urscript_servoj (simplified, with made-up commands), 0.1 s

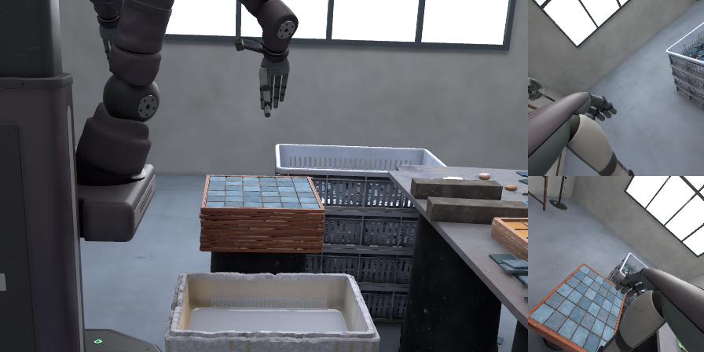R joints 40 -16 -2 123 20 34 -61, 340 -492 868, 0 0 -100, 100 0 0, 114, tips 15 -24 137, 21 109 141, 4 109 141, -13 110 136, -28 111 118. L joints -75 49 -56 89 4 36 30, 620 -61 928, 0 0 -100, -100 0 0, 114, tips 15 24 137, 21 -109 141, 4 -109 141, -13 -110 136, -28 -111 118. Torso joints 356. Camera -1163 -422 1100, 96 -4 -26, -4 -100 3
right: servoj([0.6986, -0.2712, -0.0296, 2.1440, 0.3415, 0.5980, -1.0634])
right: rq_move(0)
right: set_thumb([0.015, -0.024, 0.137])
right: set_index([0.021, 0.109, 0.141])
right: set_middle([0.004, 0.109, 0.141])
right: set_ring([-0.013, 0.110, 0.136])
right: set_little([-0.028, 0.111, 0.118])
left: servoj([-1.3145, 0.8635, -0.9709, 1.5573, 0.0746, 0.6253, 0.5161])
left: rq_move(0)
left: set_thumb([0.015, 0.024, 0.137])
left: set_index([0.021, -0.109, 0.141])
left: set_middle([0.004, -0.109, 0.141])
left: set_ring([-0.013, -0.110, 0.136])
left: set_little([-0.028, -0.111, 0.118])
set_torso([0.356])

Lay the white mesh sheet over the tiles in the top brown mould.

right: servoj([0.7058, -0.2717, -0.0325, 2.1535, 0.3404, 0.5826, -1.0601])
right: rq_move(31)
right: set_thumb([0.015, -0.014, 0.139])
right: set_index([0.021, 0.098, 0.141])
right: set_middle([0.004, 0.098, 0.141])
right: set_ring([-0.013, 0.098, 0.136])
right: set_little([-0.027, 0.103, 0.121])
left: servoj([-1.3188, 0.8454, -0.9554, 1.5785, 0.0779, 0.6116, 0.4920])
left: rq_move(31)
left: set_thumb([0.015, 0.014, 0.139])
left: set_index([0.021, -0.098, 0.141])
left: set_middle([0.004, -0.098, 0.140])
left: set_ring([-0.013, -0.098, 0.136])
left: set_little([-0.027, -0.103, 0.121])
